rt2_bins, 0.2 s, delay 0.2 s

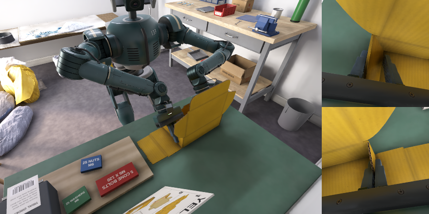R 559 -100 24, 68 1 -73, 0 -100 -1, 2. L 551 96 34, 66 2 -75, 2 -100 0, 34. Base. Camera 890 -380 580, -63 39 -67, 54 84 -1

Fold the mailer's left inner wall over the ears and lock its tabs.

0 128 128 128 128 128 128 254 128 131 127 128 127 128 240 128 128 128
